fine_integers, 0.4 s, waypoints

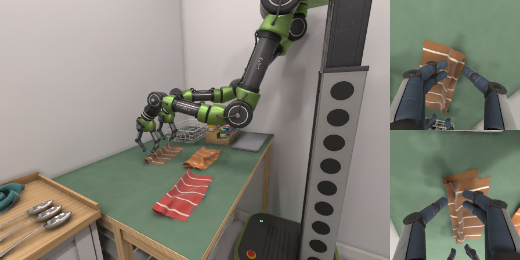R 629 155 843, 0 0 -100, -99 -17 0, 28, tips 0 -23 145, 12 22 146, -12 22 147. L 598 336 842, 0 0 -100, 95 32 0, 28, tips 0 23 146, 12 -22 147, -12 -22 147. Base. Camera -1 914 1127, 49 -83 -25, -86 -50 -4
62945,15530,84283,24010,-20222,-36,2769,0,-2290,14530,1151,2196,14626,-1151,2182,14660,59754,33647,84233,-18322,-25488,37,2810,0,2310,14555,1151,-2226,14659,-1152,-2195,14652,0,0,0

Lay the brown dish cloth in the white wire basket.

62980,15553,84131,24116,-20212,-8,2804,0,-2316,14536,1151,2182,14611,-1152,2232,14648,59722,33697,84048,-18326,-25487,4,2819,0,2317,14551,1152,-2237,14654,-1151,-2206,14647,-4,13,-2
